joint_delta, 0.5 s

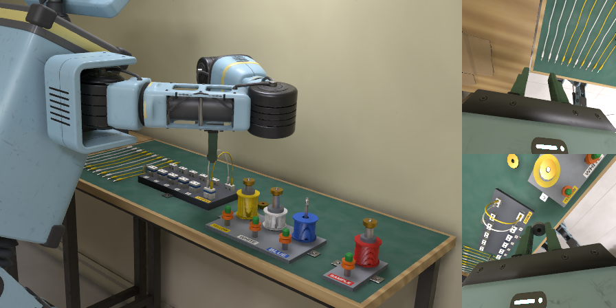R joints 117 58 -85 129 -87 94 -65, 396 -234 164, 0 1 -100, -69 -73 -1, 25. L joints 131 82 -100 132 94 -92 49, 360 365 161, -1 0 -100, 0 -100 0, 39. Torso joints 396. Base. Camera -591 -1207 605, 70 65 -30, 69 -73 3

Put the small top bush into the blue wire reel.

R522658517418518534247476 L502500501500501498500500 T499 B500500500
